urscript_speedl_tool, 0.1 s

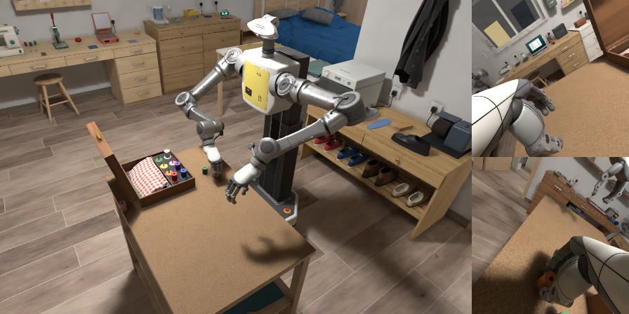R -77 1020 1257, 0 100 0, 41 0 -91, 25, tips 15 29 135, 25 69 136, 6 70 136, -11 74 131. L 25 861 917, -11 99 0, 78 9 62, 50, tips 13 -18 134, 25 -83 136, 7 -83 135, -11 -84 131. Base. Camera 1054, 1 59 81, 100 -2 0

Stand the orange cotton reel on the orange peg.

speedl(in_tool([0.000, 0.000, 0.000, 0.00, 0.00, 0.00]), a=5) # right
rq_move(231) # right
set_thumb([0.010, 0.059, 0.002]) # right
set_index([0.000, 0.000, 0.000]) # right
set_middle([0.001, 0.038, -0.008]) # right
set_ring([0.000, -0.032, 0.000]) # right
speedl(in_tool([0.000, 0.000, 0.000, 0.00, 0.00, 0.00]), a=5) # left
rq_move(132) # left
set_thumb([0.000, 0.000, 0.000]) # left
set_index([0.000, 0.000, 0.000]) # left
set_middle([0.000, 0.000, 0.000]) # left
set_ring([0.000, 0.000, 0.000]) # left
set_base([0.000, 0.000, 0.00])
